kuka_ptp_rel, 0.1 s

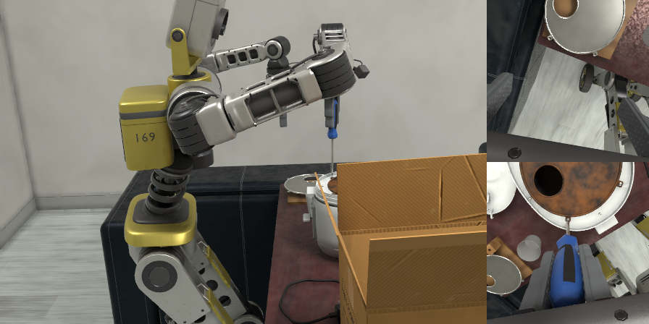R joints 109 9 -89 91 -70 94 -67, 380 35 323, -2 0 -100, -50 -86 1, 24. L joints 132 98 -120 128 93 -103 31, 287 391 241, 0 0 -100, 0 -100 0, 110. Torso joints 396. Base. Camera 97 -1621 817, 3 94 -33, 100 -6 -7

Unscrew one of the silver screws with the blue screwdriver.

R: PTP_REL {A1 0.87, A2 -0.08, A3 -0.98, A4 0.01, A5 0.74, A6 -0.87, A7 11.65}
R: GRIP(0.0)
